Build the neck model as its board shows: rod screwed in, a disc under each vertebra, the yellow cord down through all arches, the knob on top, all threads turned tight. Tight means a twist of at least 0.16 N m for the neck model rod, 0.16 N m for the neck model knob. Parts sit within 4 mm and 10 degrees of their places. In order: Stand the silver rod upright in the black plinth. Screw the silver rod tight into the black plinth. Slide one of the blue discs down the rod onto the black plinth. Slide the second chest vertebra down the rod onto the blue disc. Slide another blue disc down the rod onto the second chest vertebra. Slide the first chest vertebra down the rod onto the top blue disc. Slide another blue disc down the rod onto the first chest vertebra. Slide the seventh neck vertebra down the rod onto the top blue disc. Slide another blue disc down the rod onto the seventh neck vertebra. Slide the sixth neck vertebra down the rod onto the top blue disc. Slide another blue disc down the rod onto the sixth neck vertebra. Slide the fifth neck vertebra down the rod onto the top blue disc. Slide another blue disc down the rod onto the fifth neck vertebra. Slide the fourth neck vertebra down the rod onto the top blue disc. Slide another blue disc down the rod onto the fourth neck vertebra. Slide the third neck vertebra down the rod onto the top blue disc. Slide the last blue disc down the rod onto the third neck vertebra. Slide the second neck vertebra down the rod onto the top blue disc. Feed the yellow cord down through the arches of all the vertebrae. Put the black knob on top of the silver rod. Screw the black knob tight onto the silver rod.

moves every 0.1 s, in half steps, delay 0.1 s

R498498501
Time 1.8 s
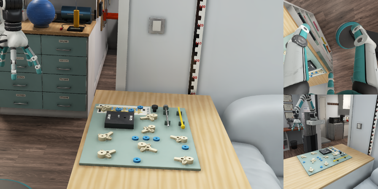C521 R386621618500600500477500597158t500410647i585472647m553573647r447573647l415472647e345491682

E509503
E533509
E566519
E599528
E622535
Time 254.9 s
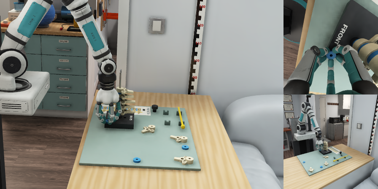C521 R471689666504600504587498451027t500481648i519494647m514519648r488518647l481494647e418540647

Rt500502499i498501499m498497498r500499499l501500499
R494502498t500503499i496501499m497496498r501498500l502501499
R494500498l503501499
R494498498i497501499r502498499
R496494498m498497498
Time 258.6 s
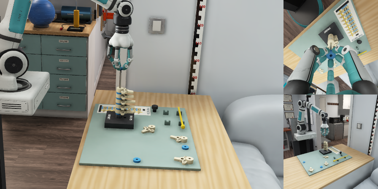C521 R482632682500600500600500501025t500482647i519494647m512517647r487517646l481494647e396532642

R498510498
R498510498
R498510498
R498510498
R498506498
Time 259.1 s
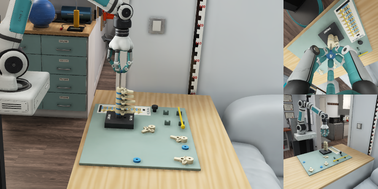C521 R482635682500600500600500501024t500482647i519494647m512517647r487517646l481494647e397532643

hold
hold
hold
R498518498
R498538498
R498562498
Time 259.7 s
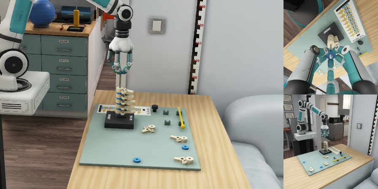C521 R482638682500600500600500501024t500482647i519494647m512517647r487517646l481494647e399532644

R498572498
R498560498
R496536498i498500499r502498499l502502499
R496516498
hold
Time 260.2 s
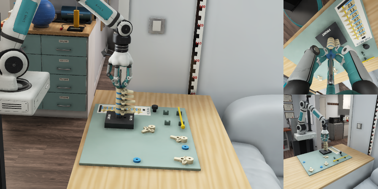C521 R482653682500600500600500501024t500482647i518494647m512517647r487517647l481494647e405534646

hold
Rl503501499
Rr501498499l502501499
R498500498t500501500i499500500m500499500r500499500l501500500
Rt500499500i501500500m500501500r500501500l499500500
Rr500501500
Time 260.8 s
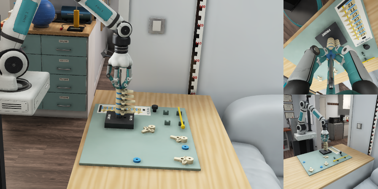C521 R482653682500600500600500501025t500482647i518494647m512517647r487518647l480494647e405534646

R498496498t500499500i501500500m501501500r499501500l499500500
R498482498t500498500i502499500m501501500r499501500l499500500
R498462498t500496500i504499500m502503500r498503500l497499500
R498428498t500492500i507498500m504505500r496505500l494498500
R500402496500504498500t500490500i509497500m505508500r495508500l492497500
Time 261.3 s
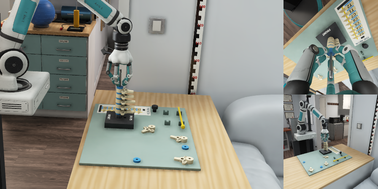C521 R482645682500600500600500501032t500477647i522493647m514520647r485520647l477493647e401533644

R510392492500520500500t500489500i510496500m506509500r493509500l490496500
R520400488500542500500t500489500i511496500m507510500r493510500l489496500
R536438483500568500500t500489500i512496500m507510500r493510500l488496500
R548474477500590500500t500489500i512496500m507510500r493510500l488496500
R554494473500600502500t500489500i512496500m507510500r493510500l488496500
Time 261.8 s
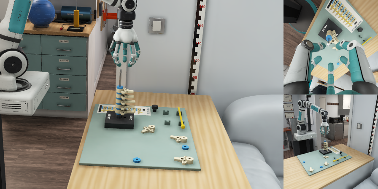C521 R489625679500600500589500454065t500460647i538488647m524533647r476534647l462488647e399532642

R554498473500602500500t500491500m505507500
R554500473500602500500m503503500r497503500
R552504475500602500500m501501500r499500500
R552524475500602498500r500499500
R552548475498600498500
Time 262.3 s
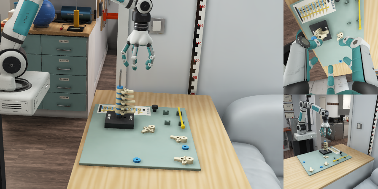C521 R505627672500600500514500401081t500451647i546485647m528539647r471540647l454485647e411536644

R546578477500590498500
R538602479500578498500
R530614482500562500500
R524618486500548500500
R520618488500542498500
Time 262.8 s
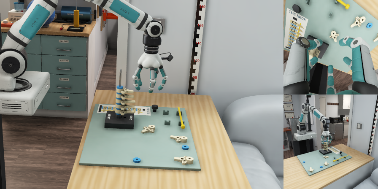C521 R515654667499600500449499414081t500451647i546485647m528539647r471539647l454485647e427545646

R516618488500538498500
R512614490500530498500
R510604494500522498500
R504576496500512498500
R500546496
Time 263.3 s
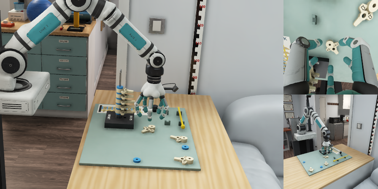C521 R519683666499600500429499429081t500451647i546485647m528539647r471539647l454485647e441557648

R498520498
hold
hold
hold
hold
R498512498t500503500i498501500m499498500r502499500l503501500
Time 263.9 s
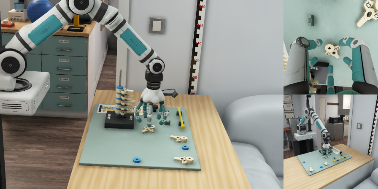C521 R519686666500600500429500429081t500451647i546485647m528539647r471539647l454485647e442558648

R500526498t500506500i495502500m497495500r503496500l506502500
R500534500r503496500
R498534500t500506499i495502500m497496500r503496500l506502499
R498526498t500506500i495502500m497496500r503496500l506502500
R498516498t500506500i495501500m497496500r503496500l506502500
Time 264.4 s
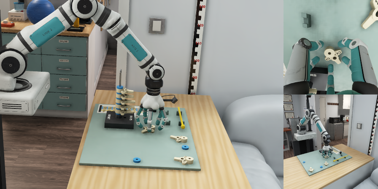C521 R519694666500600500429500429068t500459647i540487647m525534647r475535647l461487647e446563649

R498506498t500505500i495501500m497496500r503496500l505502500
Rt500506500i495501500m497496500r503496500l506502500
Rt500506500i495502500m497496500r503496500l506502500
Rt500505500i495502500m497496500r503496500l506502500
Rt500506500i495502500m497496500r503496500l506502500
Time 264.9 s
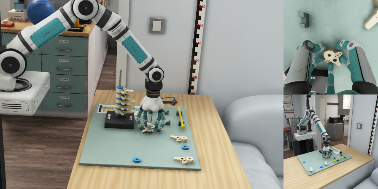C521 R519695666500600500429500429052t500468647i533489647m521528647r479529647l469490647e446563649

Rt500506500i495502500m497496500r503496500l506502500
Rt500505500i495502500m497496500r503496500l506502500
Rt500500499i495502500m499499500r503495500l506502500
Ri495501500r500500499l506502499
Rt500500499i495501500r500500499l506502499
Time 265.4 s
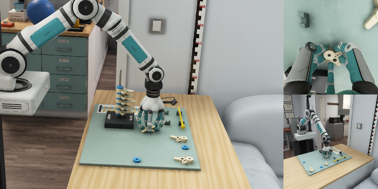C521 R519695666500600500429500429046t500470647i526492647m519526647r481525647l477493647e446563649

Ri495501500m500500499l506502500
Ri495502500l501500500
Ri499501500m498497499r501499500l502500499
Rt500505498i493502497m494492497r504494498l508502496
Rt500509496i488504493m491487494r508489495l514504492
Rt500511495i485505492m490485493r509487494l517505491
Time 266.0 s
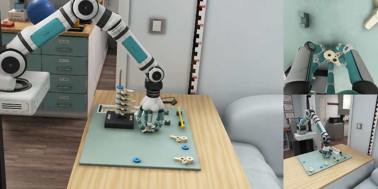C521 R519695666500600500429500429044t500471646i522493647m518525647r482525646l480493647e446563649

Rt500507497i490503495m493490496r505493496l512504494
Rt500508497i489503494m493489495r506492496l513504493
Rt500509496i487503493m492488494r507491495l514505492
Rt500510496i485503492m491486493r508489495l516505492
R498496498l515505492
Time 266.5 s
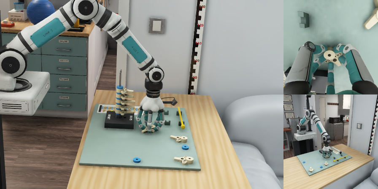C521 R519695666500600500429500429043t500472646i522493646m518525647r483524646l480494646e446563649

R498484498r507489495
R498468498
R498442500500498500500
R494418502500490500500
R482398508500464500500
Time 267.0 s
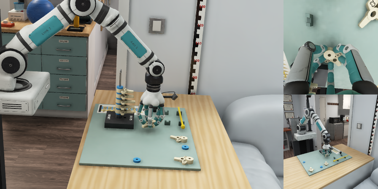C521 R519684666500600500432500427043t500471646i522493646m518525646r483524646l480494646e441557648

R466388512500438500500
R458384515500424500500
R456386517500416502500
R456388519500410502500
R454392519500408502500
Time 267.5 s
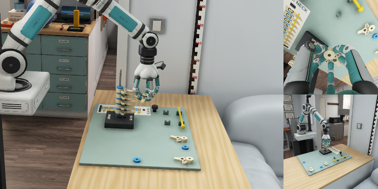C521 R509654671500600500495500400043t500471646i522493646m518525646r483524646l480494646e422542646

R452400519500404502500
R450410521500402502500
R450424521500400502500
R448438519500400500500
R448452521500400500500i485502493
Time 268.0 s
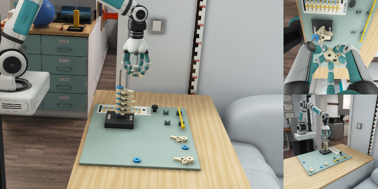C521 R495632677501600500576499435043t500471646i522493646m518525646r483524646l480494646e405534644

R450462521500402502500
R456478519500408502500
R462494515500420502500
R472512508500448502500
R486522502500476500500
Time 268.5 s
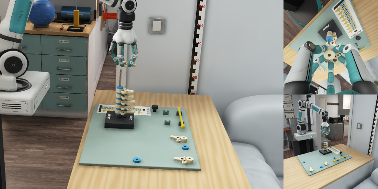C521 R485628682500600500600500505043t500471646i522493646m518524646r483524646l480494646e397532642

R496516500502492500500
hold
R498500498
Rm492487494r506489495l516505492
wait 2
R498498496
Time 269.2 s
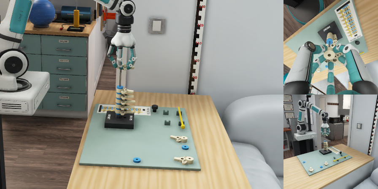C521 R484630682500600500600500509043t500471646i522493646m518524646r483524646l480494647e397532643

R498500496
R498500496500502500500
R498500496
hold
Rt500511495i484501492
hold
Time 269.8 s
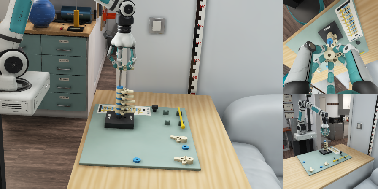C521 R484631682500600500600500508043t500471646i522492646m518524646r483524646l480494647e397532643

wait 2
R498500498
R498502498
R498506498
R498508498
R498508498
R498508498
